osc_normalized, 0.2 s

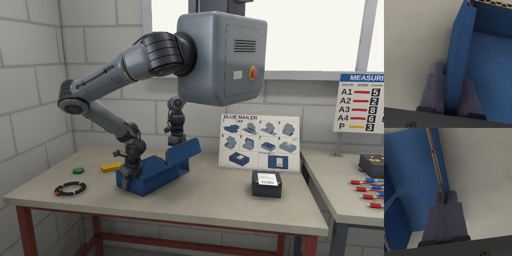R 412 -217 64, 1 -1 -100, 6 -100 1, 2. L 416 115 21, 36 2 -93, 7 -100 1, 14. Base. Camera -551 823 599, 62 -74 -26, -77 -64 0

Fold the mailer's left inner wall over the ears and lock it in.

[0.000, 0.000, 0.000, -0.004, 0.004, 0.004, 1.00, 0.000, 0.000, 0.000, 0.000, 0.000, 0.000, 0.76, 0.000, 0.000, 0.000]
